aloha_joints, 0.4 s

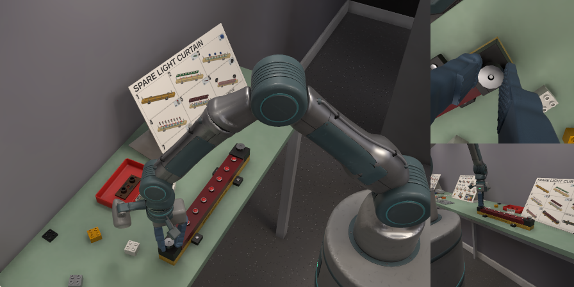R joints -22 41 103 0 37 73, 543 205 66, 0 0 -100, 79 62 0, 24. Torso joints 245. Base. Camera 75 899 1276, 30 -64 -71, -91 -42 0
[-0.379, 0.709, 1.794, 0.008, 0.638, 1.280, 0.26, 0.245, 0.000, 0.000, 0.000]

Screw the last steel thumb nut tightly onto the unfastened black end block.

[-0.365, 0.706, 1.802, -0.007, 0.630, 2.213, 0.00, 0.245, 0.000, 0.000, 0.000]
